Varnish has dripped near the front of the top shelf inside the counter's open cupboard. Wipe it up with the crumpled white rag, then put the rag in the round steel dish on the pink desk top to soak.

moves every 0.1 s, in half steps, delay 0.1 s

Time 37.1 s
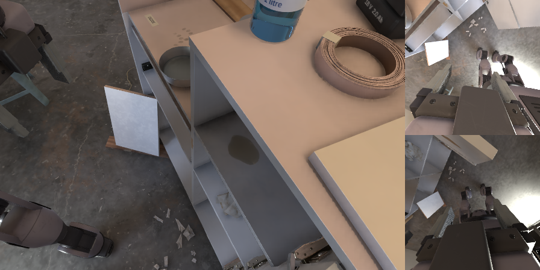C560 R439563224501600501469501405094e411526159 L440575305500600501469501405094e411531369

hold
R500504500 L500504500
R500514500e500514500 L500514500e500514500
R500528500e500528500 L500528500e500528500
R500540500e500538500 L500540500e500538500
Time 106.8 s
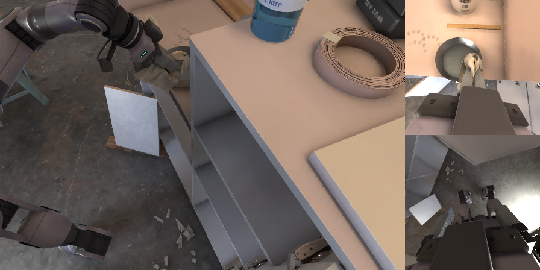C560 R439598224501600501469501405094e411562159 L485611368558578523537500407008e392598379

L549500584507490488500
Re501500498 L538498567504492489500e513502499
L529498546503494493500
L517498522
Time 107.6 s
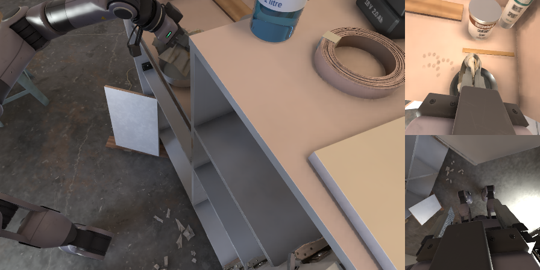C560 R439598224501600501469501405094e411562159 L495610386562572531545500411008e395598379

hold
hold
hold
hold
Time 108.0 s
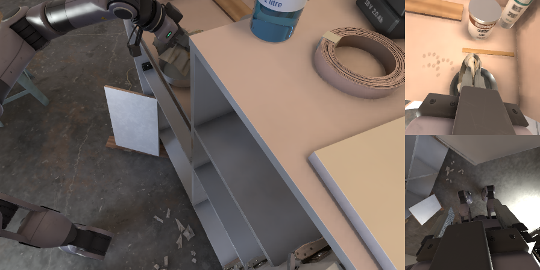C560 R439598224501600501469501405094e411562159 L495610386562572531545500411008e395598378

hold
hold
hold
hold
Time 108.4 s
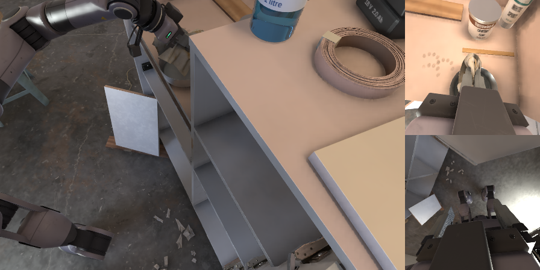C560 R439598224501600501469501405094e411562159 L495610386562572531545500411008e395598378

hold
hold
hold
hold
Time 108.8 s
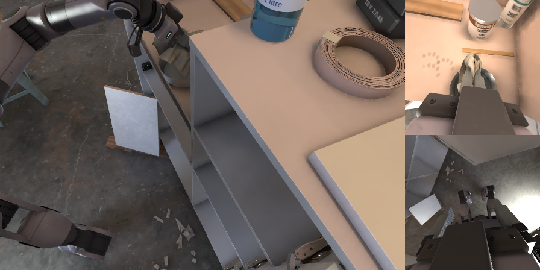C560 R439598224501600501469501405094e411562159 L495610386562572531545500411008e395598378

hold
hold
hold
L500516496
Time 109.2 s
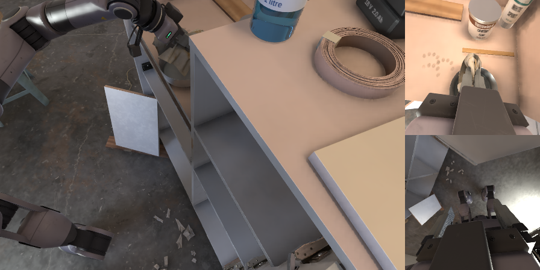C560 R439598224501600501469501405094e411562159 L495610386562572531545500411008e395598378

L499530491
L500536489
L500536489
L501538487
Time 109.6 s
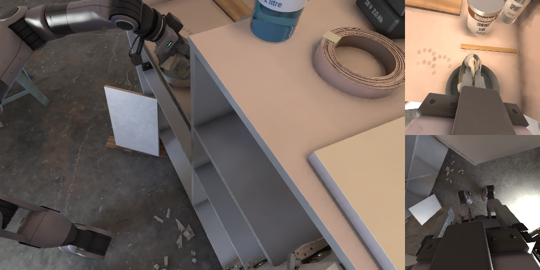C560 R439598224501600501469501405094e411562159 L495617384562572531545500411008e393598379

L500538489
L500534489
L499530491500500500540
L500520496500500500540e498504499
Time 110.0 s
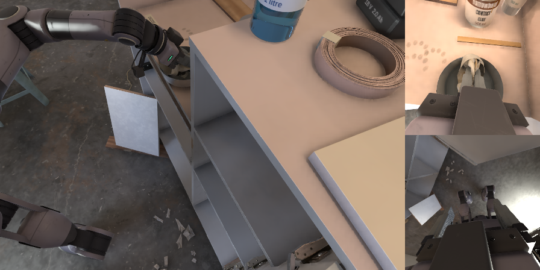C560 R439598224501600501469501405094e411562159 L495624381562572531545500411008e392597379

L501506498500500500540e500506500
L501500498500500500540e500504500
L501500498500500500540
L500500500500500500511
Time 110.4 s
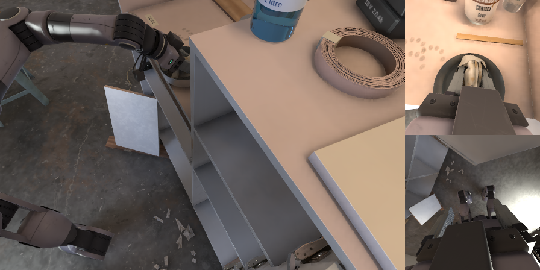C560 R439598224501600501469501405094e411562159 L495626381562572531545500411048e392598379

hold
hold
hold
hold
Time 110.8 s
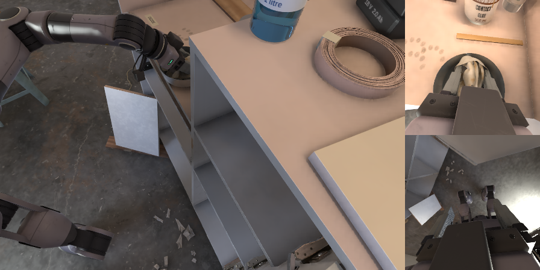C560 R439598224501600501469501405094e411562159 L495626381562572531545500411050e392598379

L496480499
L493460497
L490444494
L486438492
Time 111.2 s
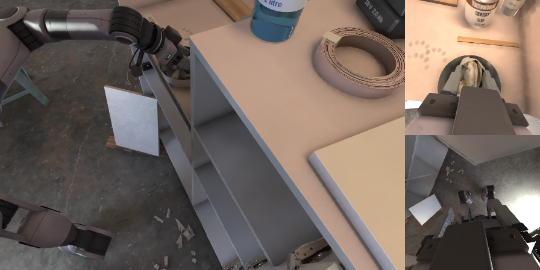C560 R439598224501600501469501405094e411562159 L494620381562572531545500411050e391598379

L475436488501500498500
L462440481502500494500e487510499
L450448474504500491500
L444456472506498490500
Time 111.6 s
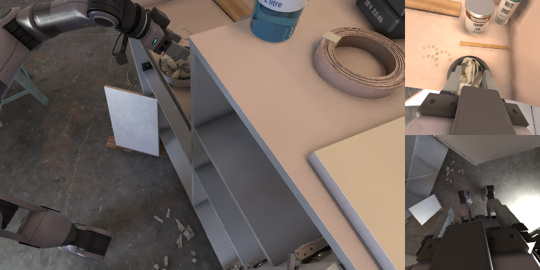C560 R439598224501600501469501405094e411562159 L488607377565569532545500411050e390599379

L453468477506498491500
L467478485502500494500
L484490492
L495498496
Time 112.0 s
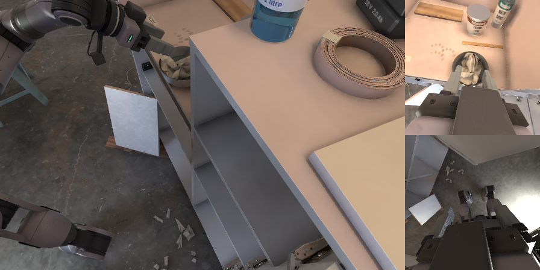C560 R439598224501600501469501405094e411562159 L478601373568565535545500411050e384601378

hold
hold
hold
L500500500
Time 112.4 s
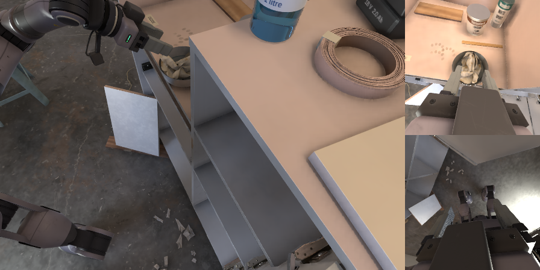C560 R439598224501600501469501405094e411562159 L478601373568565534545500411050e383601378

hold
hold
hold
hold
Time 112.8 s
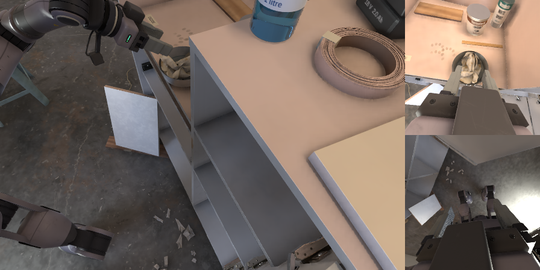C560 R439598224501600501469501405094e411562159 L478601373568565534545500411050e383601378

hold
hold
hold
hold
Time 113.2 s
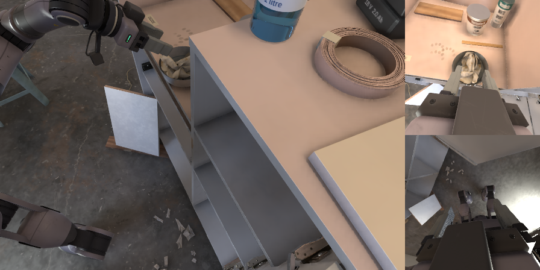C560 R439598224501600501469501405094e411562159 L478601373568565534545500411050e383601378

hold
hold
hold
hold
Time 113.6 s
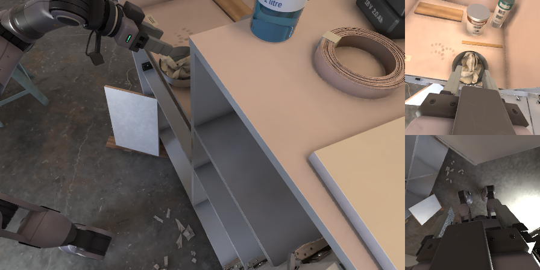C560 R439598224501600501469501405094e411562159 L478601373568565534545500411050e383601378

done
